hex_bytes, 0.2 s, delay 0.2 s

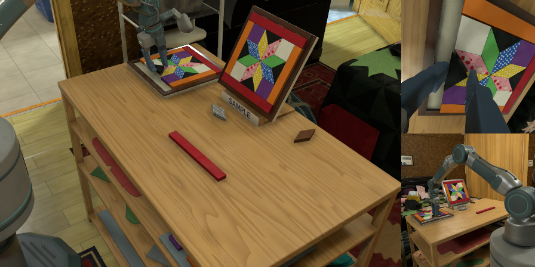R -127 784 1449, 19 97 13, 81 -23 54, 36. Base. Camera 840, 1 61 79, 100 -2 0

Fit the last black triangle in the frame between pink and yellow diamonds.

8027E7850800800800A28800800800
